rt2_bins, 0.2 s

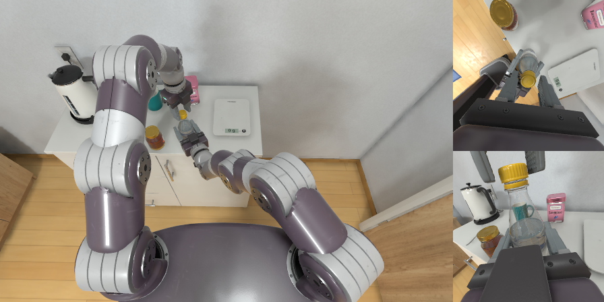R 579 181 113, 86 51 -4, 51 -86 0, 62. L 567 173 218, 0 0 -100, 78 -63 0, 42. Camera 12 3 864, 52 1 -85, 2 -100 0

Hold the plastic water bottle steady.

0 129 128 130 128 128 128 100 127 128 131 128 128 125 140
